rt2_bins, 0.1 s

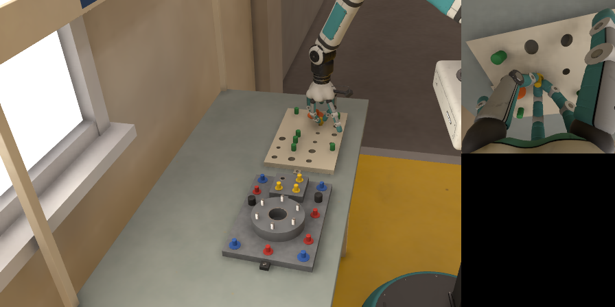R 471 -361 45, 0 0 -100, 95 32 0, 7, tips 0 -13 146, 107 -35 134, 7 9 146, -7 9 147, -105 -34 136. Base. Camera 439 1168 942, 20 -80 -56, -98 -19 -8

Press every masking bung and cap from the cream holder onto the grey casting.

0 130 133 139 128 128 128 255 128 128 128 127 128 129 128 128 128 128 128 128 129 129 130 128 128 128
